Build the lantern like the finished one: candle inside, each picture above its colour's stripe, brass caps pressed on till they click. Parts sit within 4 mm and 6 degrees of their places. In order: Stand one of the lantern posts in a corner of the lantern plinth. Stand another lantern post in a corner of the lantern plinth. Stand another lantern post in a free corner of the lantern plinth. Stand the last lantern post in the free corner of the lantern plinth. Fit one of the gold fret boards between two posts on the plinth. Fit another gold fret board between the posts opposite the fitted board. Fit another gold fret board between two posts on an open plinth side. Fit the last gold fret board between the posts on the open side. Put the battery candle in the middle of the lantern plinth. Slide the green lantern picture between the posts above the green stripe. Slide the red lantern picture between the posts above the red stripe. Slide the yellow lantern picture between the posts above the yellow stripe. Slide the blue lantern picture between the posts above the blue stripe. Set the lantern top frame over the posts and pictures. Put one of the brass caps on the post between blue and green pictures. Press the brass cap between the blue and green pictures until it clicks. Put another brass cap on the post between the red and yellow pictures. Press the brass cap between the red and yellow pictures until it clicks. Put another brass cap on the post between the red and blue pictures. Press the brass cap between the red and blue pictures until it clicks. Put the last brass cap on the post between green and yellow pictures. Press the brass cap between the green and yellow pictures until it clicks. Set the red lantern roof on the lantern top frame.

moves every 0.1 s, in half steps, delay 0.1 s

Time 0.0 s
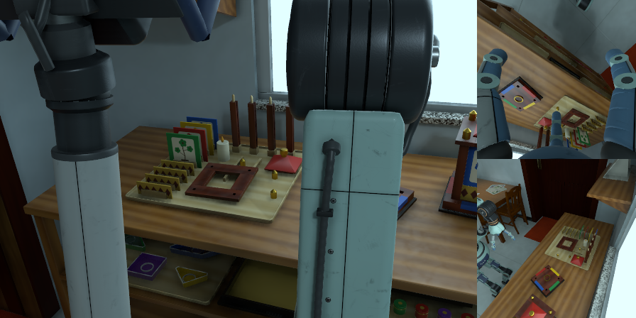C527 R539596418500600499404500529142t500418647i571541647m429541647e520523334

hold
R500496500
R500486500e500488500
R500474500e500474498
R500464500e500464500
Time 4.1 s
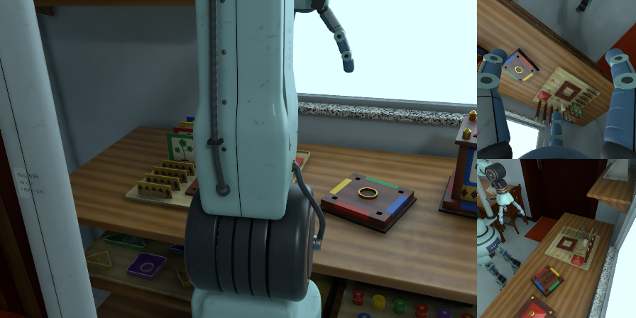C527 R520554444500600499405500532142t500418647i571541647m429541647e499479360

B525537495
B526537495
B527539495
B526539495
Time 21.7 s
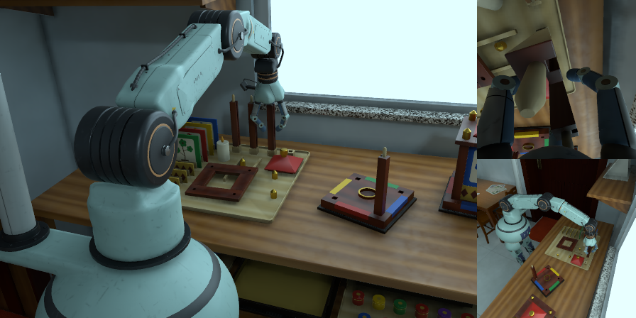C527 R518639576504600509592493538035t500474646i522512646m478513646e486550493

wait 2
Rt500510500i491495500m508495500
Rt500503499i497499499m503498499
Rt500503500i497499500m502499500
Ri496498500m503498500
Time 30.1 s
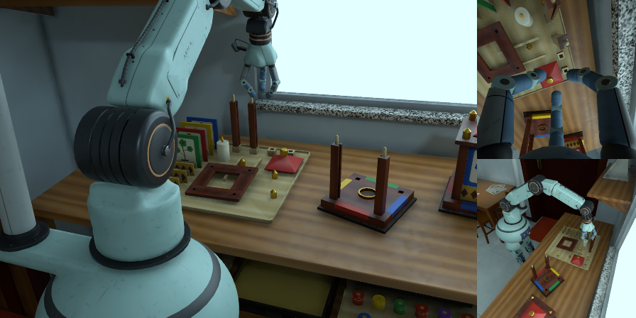C527 R509609574497599515594497535035t500474646i522513646m478513646e482527485

R469518551502494502500
R484516529502496502500
hold
R500502502
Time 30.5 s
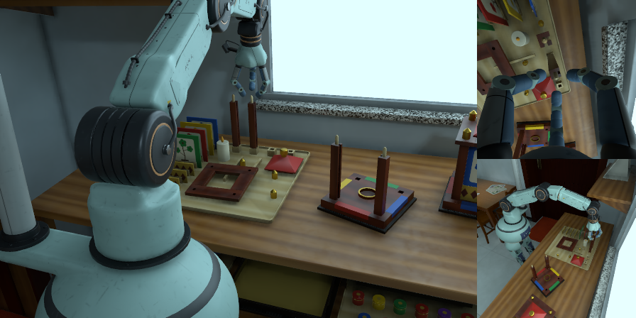C527 R504612582496599516592497538035t500474646i522513646m478513646e480535489

R500500500
hold
R500506500
R498516498
R498532498
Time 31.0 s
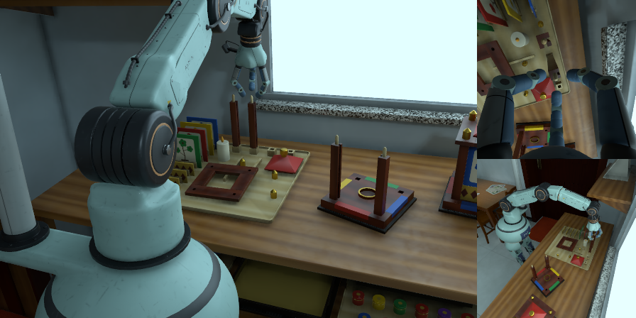C527 R504612582496599517592497538035t500474646i522513646m478513646e480535489

R500548500
R500562502
R500572500
R500574500
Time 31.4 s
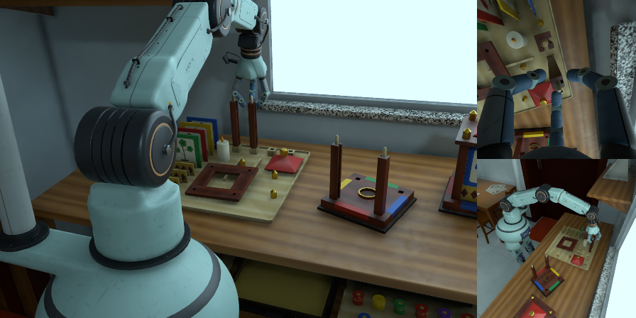C527 R504624582496599516592497538035t500474646i522513646m478513646e481540491

R500568502
R500556502
R500540500
R500522500
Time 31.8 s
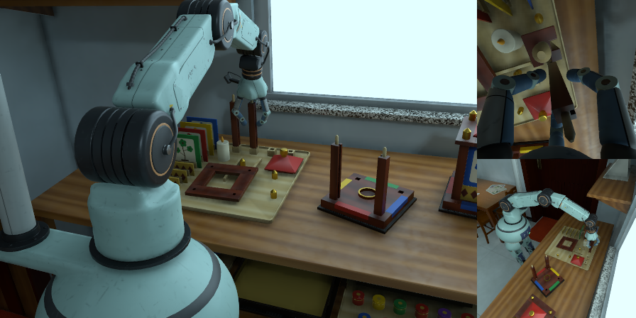C527 R504637582496599516592498538035t500474646i522513646m478513646e481545493

hold
R500504498
hold
hold
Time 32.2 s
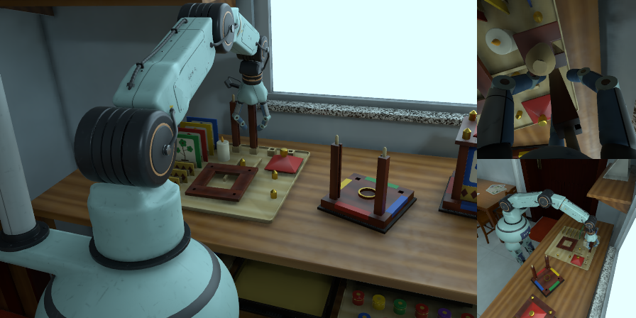C527 R504639581496599517592497538035t500474646i522513646m478513646e482546493

Rt500510500i491495500m509495500
Rt500503499i497498499m503498499
Rt500503500i498499500m503498500
Rt500504500i497498500m504498500
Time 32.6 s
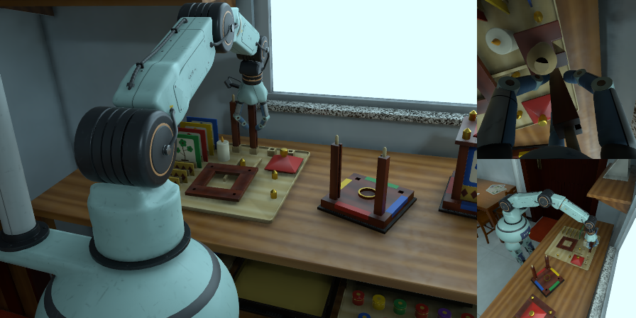C527 R504639581496599517592497538025t500479646i518510646m482510646e482546493

Rt500503501i498499501m503498501
Rt500504500i497498500m504498500
Rt500501499i499500500m502499499
Rt500505498i495497498m506496497
Rt500508496i491495495m510494494
Rt500510496i489494494m512493494
R500492500m511493494
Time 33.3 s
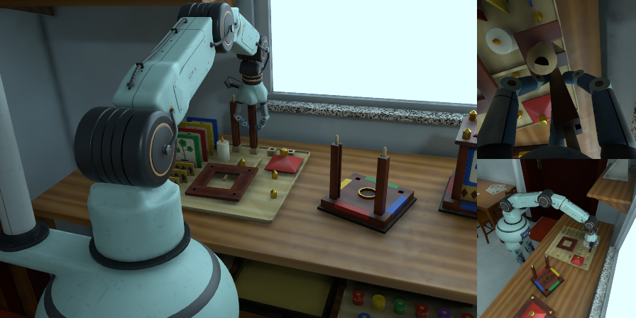C527 R504639581496599517592497538019t500482646i515509646m485509646e482546493

R500470500i491494495
R502442500500498500500t500508496i493495496m509494495
R503424495498494500500t500506497i495496497m507495496
R513422482500482500500t500507497i494496497m507494496
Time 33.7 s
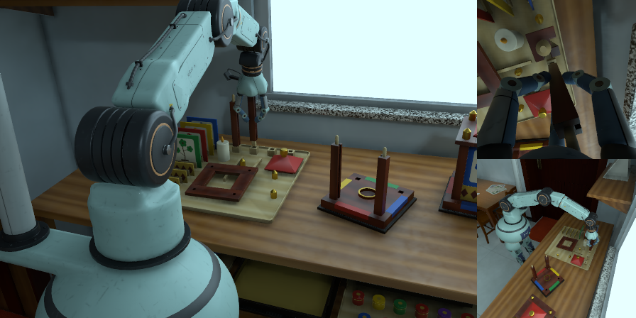C527 R504629581496599516592498540019t500482646i515509646m485509646e481541492

R531426465500460500500t500508497i492495496m508493496
R544446447500444500500t500509496i491494495m510493495
R551474440500436500500
R555494437500434500500
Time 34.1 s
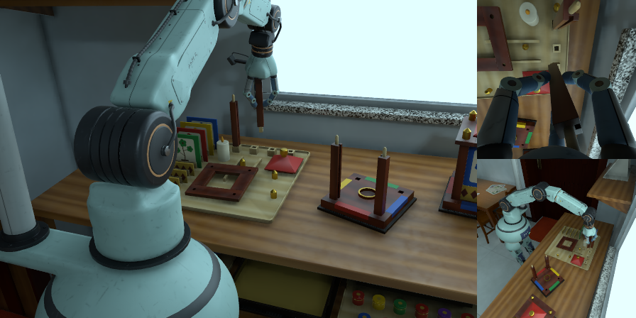C527 R513617571490598514571497571019t500482646i515509646m485509646e486531485

R558506432498432498500m510493494
R560512430498432498500
R560514428500432500500
R562514428500434500500
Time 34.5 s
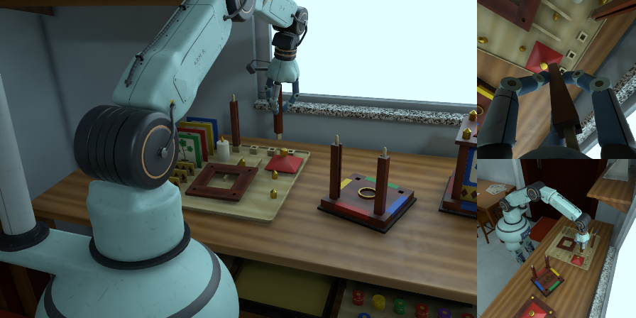C527 R526619556484598508527497596019t500482646i515509646m485509646e494528480

R565514425498432498500
R569516423498432498500
R571514424500432500500
R576514426500432500500
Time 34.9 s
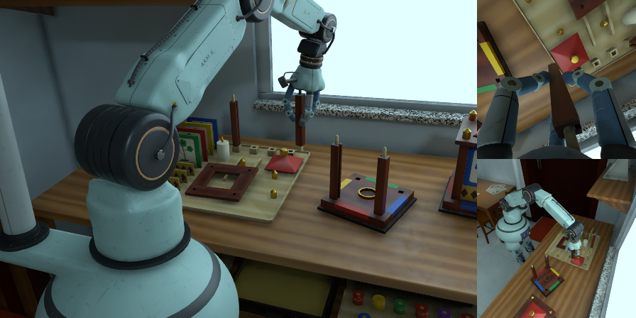C527 R539622541483598500484497599019t500482646i515509646m485509646e500529476

R580514425498432498500
R582516425498432498500
R584514427500432498500m509492495
R588514428500432498500
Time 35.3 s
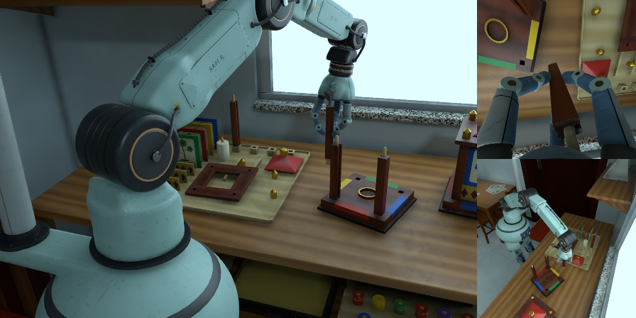C527 R556625525485598492437497578019t500482646i515509646m485509646e509532471

R589514432498432498500
R591514434498432498500
R591514436500434498500
R586512442500438500500
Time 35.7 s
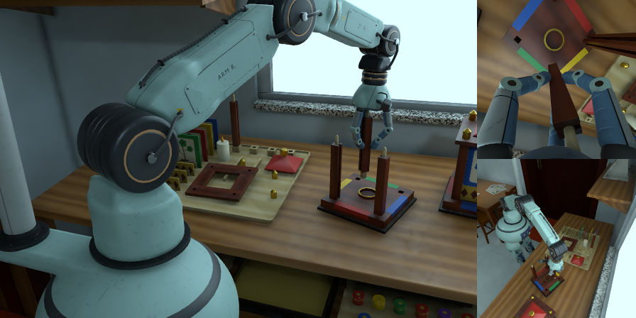C527 R576628510491598485408497538019t500482646i515509646m485509646e518538466

R577510450498444498500
R563510462500456498500
R547506475500468498500
R526504484500482498500
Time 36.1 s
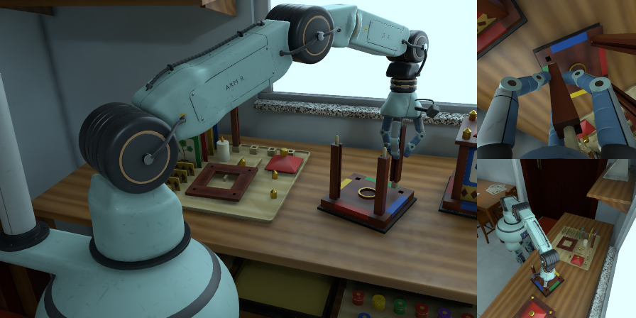C527 R592630500497598483400497501019t500482646i515509646m485509646e525545462

R509502495500492498500t500507497i495495497m506494496
Rm506494497
hold
hold
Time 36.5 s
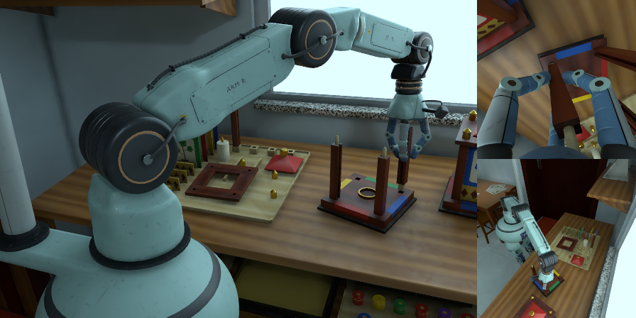C527 R594631499499598482400498495020t500482646i515509646m485509646e526547461

hold
R502502502500502502500
R504504501501504504500
R504508501501502504500
R502506502
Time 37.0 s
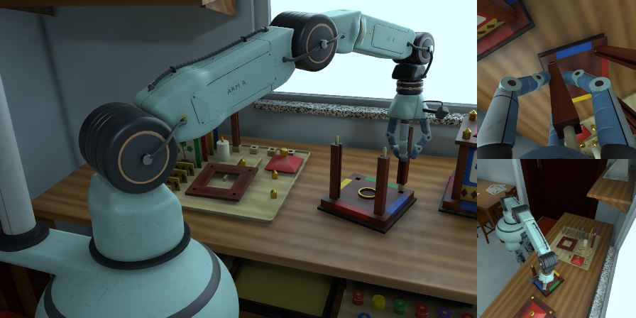C527 R595631499497598483400496497020t500482646i515509646m484509647e527551461

R500508500
R500508500
R500508500
R500506500
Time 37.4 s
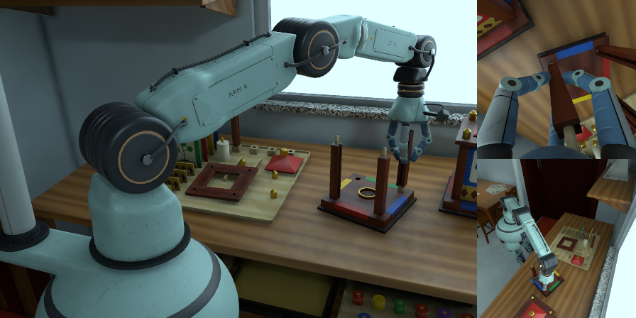C527 R595633499496598483400495497020t500482646i515509646m484509647e528552461

R500504500
R500502500
hold
hold
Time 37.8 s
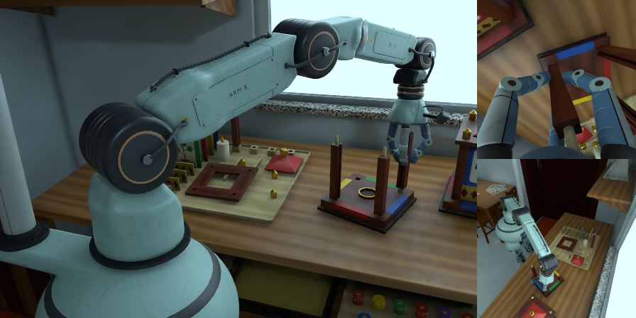C527 R595634499496598483400495497020t500481646i516508646m485509647e528552461

R500508500
R500518500
R500520500
R500516500
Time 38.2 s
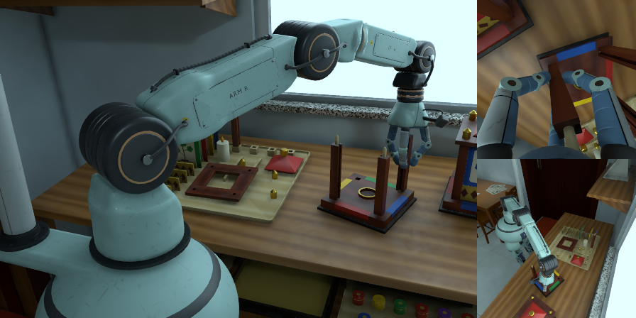C527 R595636499496598483400496497020t500481646i516508646m485509647e528553461

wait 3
Rt500504498i498498499m503497498
Rt500499500i499500500m500499500
Rt500498500i502501500m498501500
Rt500496500i504502500m496502500
Rt500494500i506503500m493504500
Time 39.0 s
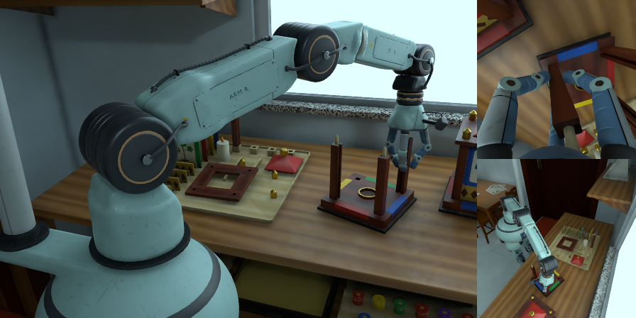C527 R595637499496598483400496497022t500480647i516509646m484509647e528554461

Ri505503500
Rm496502500
Rm499501500
R500490500
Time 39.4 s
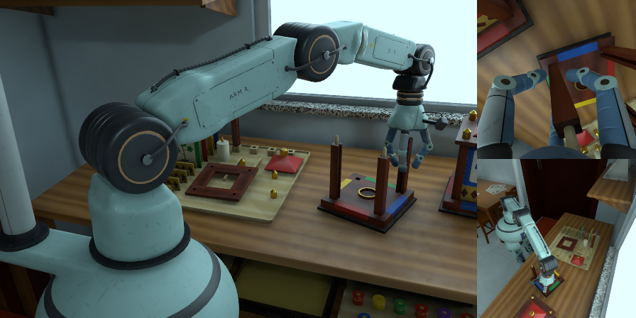C527 R595637499496598483400496497035t500474647i522512646m478513647e528554461

R500466500
R500434500
R500408500
R492396503500502500500
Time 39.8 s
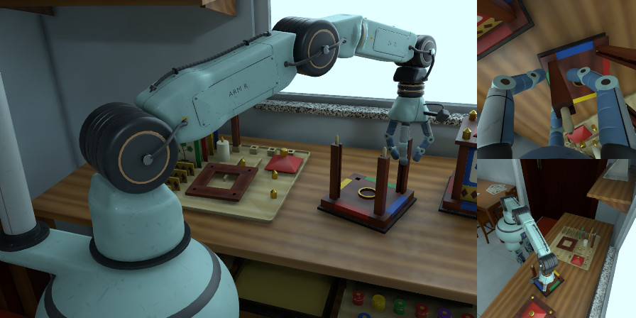C527 R595630499496598483400496497036t500474647i522512646m478513647e527550461

R481394509500506502500
R456414527501512504500
R423454550501522506500
R403488565501530506500
